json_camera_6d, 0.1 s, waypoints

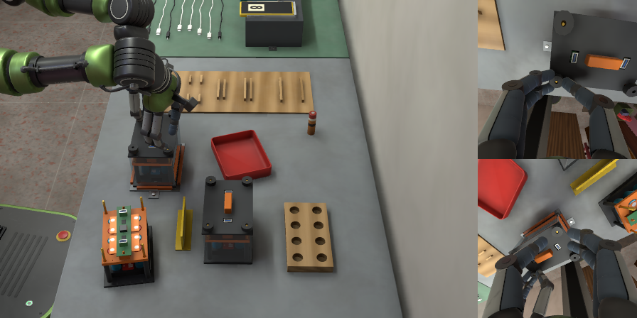R -153 -50 1295, -1 73 68, -48 60 -64, 30, tips 0 -24 146, 12 23 146, -12 23 147. L -225 -107 1405, 1 71 70, 0 70 -71, 9, tips 0 15 144, 12 -12 146, -12 -12 146. Base. Camera 1004, 0 -73 -69
{"right": {"position": [-0.153, -0.050, 1.295], "rotation": [0.879, 0.330, -0.344, -0.476, 0.598, -0.645], "gripper": 0.030, "thumb": [0.000, -0.024, 0.146], "index": [0.012, 0.023, 0.146], "middle": [-0.012, 0.023, 0.147]}, "left": {"position": [-0.225, -0.107, 1.405], "rotation": [1.000, -0.002, -0.007, -0.004, 0.704, -0.710], "gripper": 0.009, "thumb": [0.000, 0.015, 0.144], "index": [0.012, -0.012, 0.146], "middle": [-0.012, -0.012, 0.146]}, "base": [0.000, 0.000, 0.000]}

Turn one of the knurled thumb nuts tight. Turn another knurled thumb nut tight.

{"right": {"position": [-0.153, -0.049, 1.295], "rotation": [0.879, 0.330, -0.344, -0.476, 0.598, -0.645], "gripper": 0.030, "thumb": [0.000, -0.025, 0.146], "index": [0.012, 0.023, 0.147], "middle": [-0.012, 0.023, 0.147]}, "left": {"position": [-0.225, -0.107, 1.406], "rotation": [1.000, -0.015, 0.008, 0.016, 0.702, -0.712], "gripper": 0.000, "thumb": [0.000, 0.009, 0.142], "index": [0.012, -0.009, 0.145], "middle": [-0.012, -0.007, 0.144]}, "base": [0.000, 0.000, 0.000]}
